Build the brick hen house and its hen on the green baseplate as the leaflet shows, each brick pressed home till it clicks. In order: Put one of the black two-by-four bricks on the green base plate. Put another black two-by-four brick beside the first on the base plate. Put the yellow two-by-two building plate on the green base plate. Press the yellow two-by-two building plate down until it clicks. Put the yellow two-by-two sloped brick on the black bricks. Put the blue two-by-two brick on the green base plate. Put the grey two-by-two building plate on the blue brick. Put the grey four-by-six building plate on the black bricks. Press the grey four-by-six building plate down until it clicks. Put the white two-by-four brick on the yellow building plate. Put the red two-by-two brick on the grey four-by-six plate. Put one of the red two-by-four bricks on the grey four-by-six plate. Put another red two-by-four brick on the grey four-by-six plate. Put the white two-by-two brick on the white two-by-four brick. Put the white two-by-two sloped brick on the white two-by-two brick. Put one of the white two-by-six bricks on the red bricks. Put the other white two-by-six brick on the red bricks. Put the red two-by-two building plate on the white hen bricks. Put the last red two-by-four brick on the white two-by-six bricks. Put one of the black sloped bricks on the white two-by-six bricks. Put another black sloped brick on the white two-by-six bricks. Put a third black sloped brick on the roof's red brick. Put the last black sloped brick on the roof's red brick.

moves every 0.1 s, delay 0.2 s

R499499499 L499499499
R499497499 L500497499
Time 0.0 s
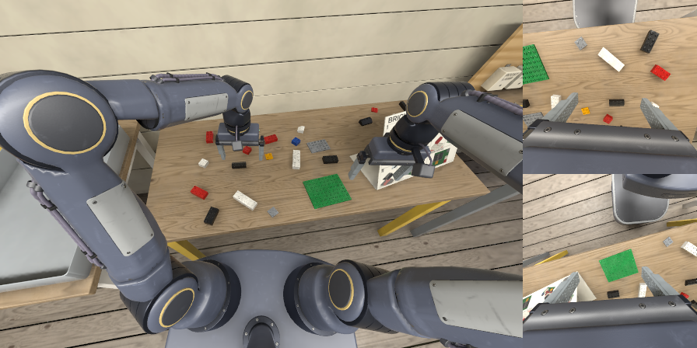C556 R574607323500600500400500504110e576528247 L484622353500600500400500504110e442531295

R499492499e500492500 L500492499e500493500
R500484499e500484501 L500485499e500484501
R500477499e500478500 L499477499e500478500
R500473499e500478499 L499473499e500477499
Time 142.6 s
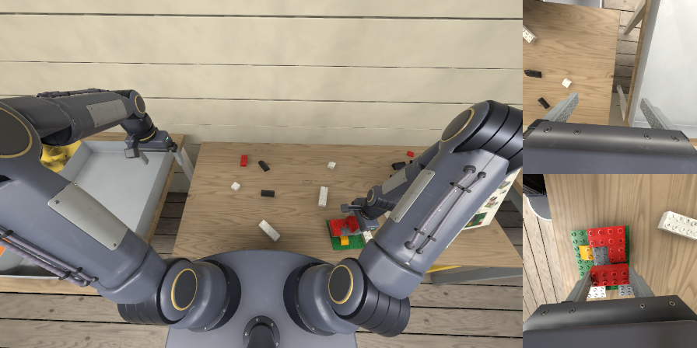C556 R591688317500600500494500600062e588552305 L416630355500600500400500504110e421532287

R499511499
R499508499
R499506499
R499504499
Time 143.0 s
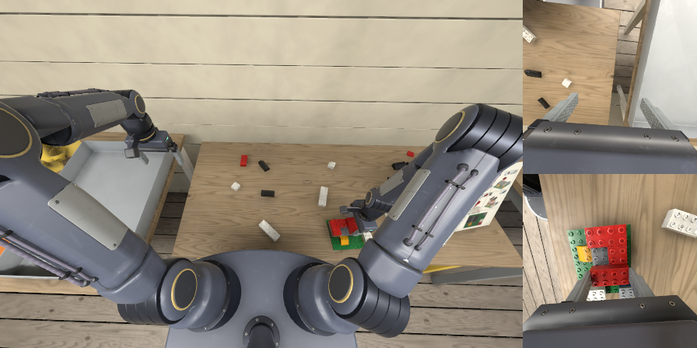C556 R590692317500600500494500600062e588556308 L416630355500600500400500504110e421532287

R500503500
R500502500
R500503500
hold
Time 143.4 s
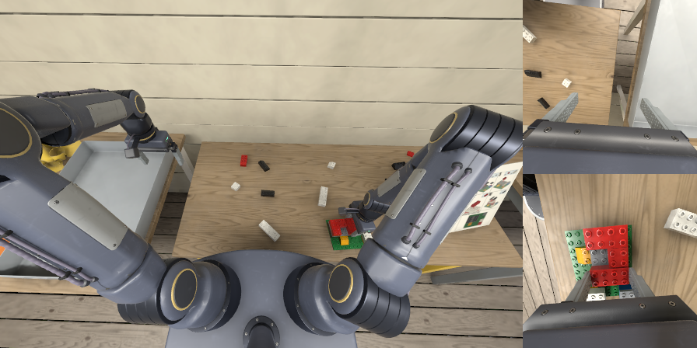C556 R590693317500600500494500600062e589557309 L416630355500600500400500504110e421532287

hold
R500507500
R500512499
R500514500
R500514500
hold
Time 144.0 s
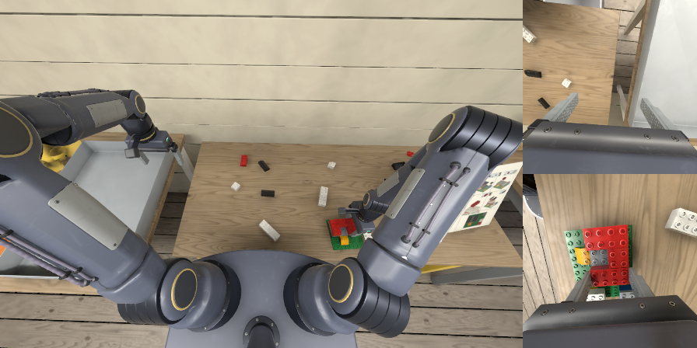C556 R591694318500600500494500600062e589558311 L416630355500600500400500504110e421533288

R500512500
R500507500
R500503499
R500502499
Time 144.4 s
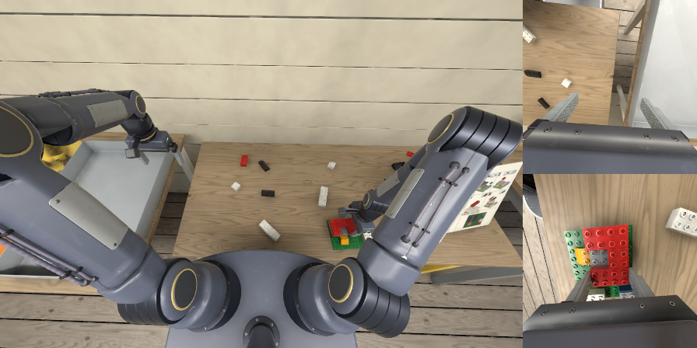C556 R591694318500600500494500600062e589558311 L416631355500600500400500504110e422533288

hold
hold
hold
R500501500500500500511
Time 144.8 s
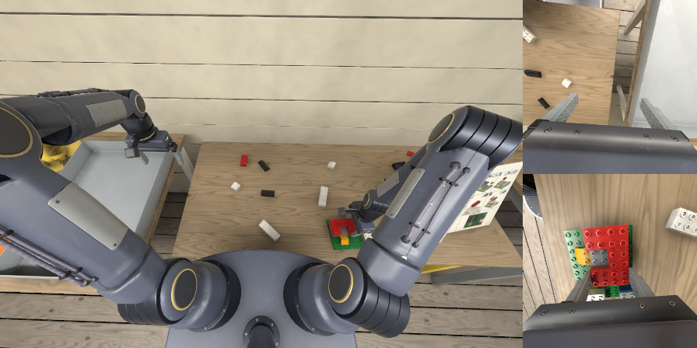C556 R590694317500600500494500600062e589558310 L416630355500600500400500504110e421533287

hold
hold
hold
hold
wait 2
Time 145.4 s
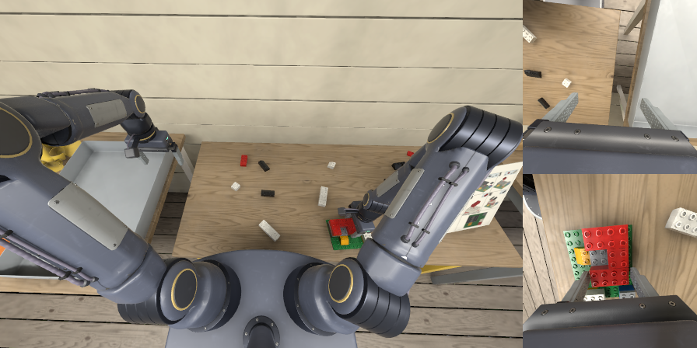C556 R590695317500600500494500600073e589558310 L416630355500600500400500504110e421532287

hold
R499491499
R498482499
R490474502501499500500
R479473506500498500500
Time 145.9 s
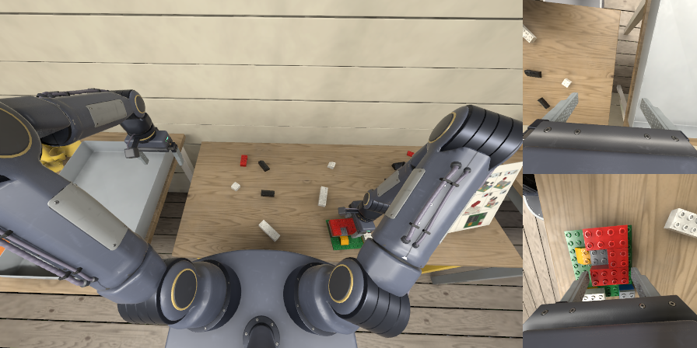C556 R590691317500600500494500600073e587555308 L416630355500600500400500504110e421532287

R461480512500496500500
R446491517500493500500
R437499520500489500500e450500520
R438503520500487500500e451504519
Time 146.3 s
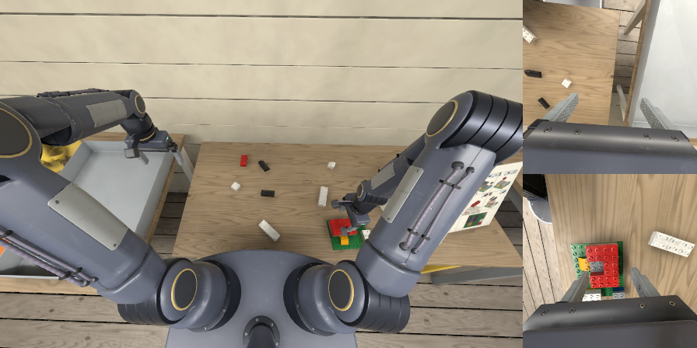C556 R575683323500600500488500599073e573547309 L416630355500600500400500504110e421532287

R438504521500486500500e452506517
R438505522500485500500
R439505523500485500500
R439505524500485501500
